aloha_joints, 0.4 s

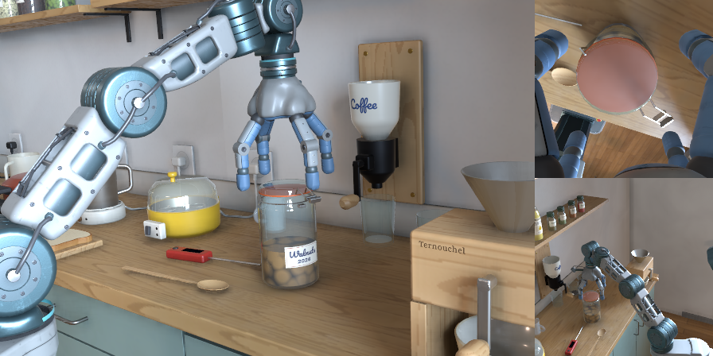R joints -21 36 37 36 0 105 97, 656 -56 195, 3 -1 -100, -37 -93 0, 142, tips 0 -81 158, 81 0 158, 0 81 157, -80 0 158. Torso joints 538. Camera -124 -701 389, 74 65 -20, 65 -76 -6
[-0.368, 0.625, 0.640, 0.636, 0.005, 1.837, 1.685, 0.89, 0.000, -0.081, 0.158, 0.081, 0.000, 0.158, 0.000, 0.081, 0.157, -0.080, 0.000, 0.158, 0.538]

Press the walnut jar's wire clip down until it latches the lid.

[-0.432, 0.708, 0.659, 0.747, 0.025, 1.735, 1.647, 0.81, 0.000, -0.074, 0.157, 0.075, 0.000, 0.157, 0.000, 0.074, 0.157, -0.073, 0.000, 0.157, 0.538]
